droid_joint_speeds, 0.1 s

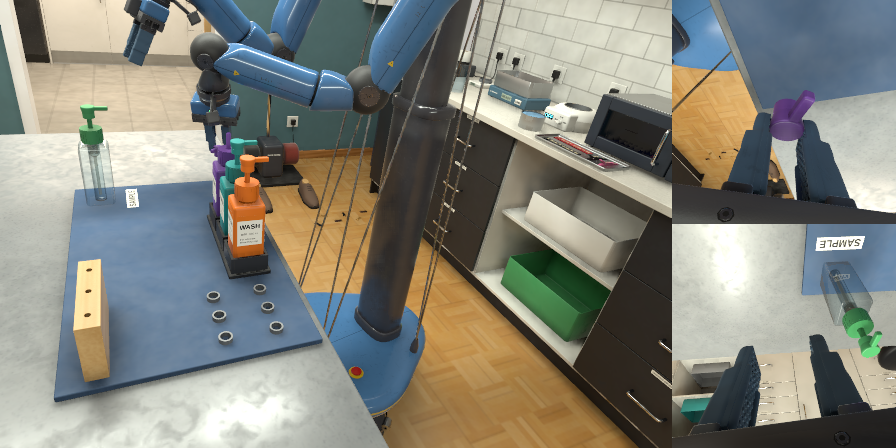R joints 2 17 117 0 -110 0, 568 -235 293, 41 -1 -91, 4 100 0, 42. L joints -32 18 86 17 -105 -89, 435 -81 128, -18 -23 -96, 82 -58 -1, 24. Torso joints 832. Base. Camera 830 881 532, -54 -68 -50, -82 57 12

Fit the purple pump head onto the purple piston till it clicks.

[0.00, 0.00, 0.00, 0.00, 0.00, 0.00, 0.55, 0.12, -0.28, 0.84, -0.24, -0.01, 1.66, 0.85, 0.000, 0.000, 0.000, 0.00]
